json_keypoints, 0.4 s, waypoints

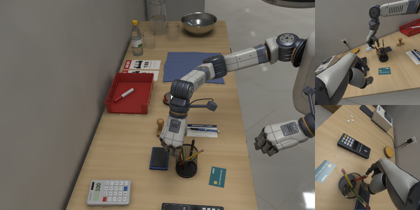R 572 -216 133, -14 -13 -98, 85 49 -19, 14, tips 15 26 124, 15 68 126, 7 43 74, -10 40 66, -21 39 59. L 415 -3 211, 3 -31 -95, -84 51 -20, 10, tips 15 -29 124, 15 -64 126, 6 -43 74, -10 -40 66, -22 -39 60. Camera 1027 299 888, -46 -63 -63, -78 63 -5
{"right": {"points": [589.6, -200.4, 251.1, 557.9, -224.4, 136.6, 587.0, -207.5, 130.1], "thumb": [14.8, 26.4, 124.4], "index": [15.4, 68.0, 125.8], "middle": [6.6, 43.4, 73.6], "ring": [-9.7, 40.4, 66.4], "little": [-21.1, 39.1, 59.4]}, "left": {"points": [411.1, 34.9, 325.0, 402.2, 5.1, 208.2, 427.2, -10.3, 214.0], "thumb": [14.9, -29.0, 124.4], "index": [15.2, -64.5, 125.8], "middle": [6.3, -43.5, 74.1], "ring": [-9.8, -40.5, 65.6], "little": [-21.5, -39.1, 59.6]}}

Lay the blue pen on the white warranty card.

{"right": {"points": [596.6, -210.4, 287.6, 564.2, -229.6, 172.3, 593.7, -213.0, 166.4], "thumb": [14.8, 26.5, 124.4], "index": [15.4, 68.6, 125.3], "middle": [6.5, 43.3, 73.1], "little": [-20.8, 39.0, 59.4]}, "left": {"points": [411.2, 34.9, 325.0, 401.7, 5.5, 208.0, 427.8, -10.6, 214.2], "thumb": [14.9, -28.0, 124.4], "index": [15.2, -65.5, 125.8], "middle": [6.1, -43.5, 74.0], "ring": [-9.9, -40.4, 65.7], "little": [-21.0, -38.9, 58.9]}}
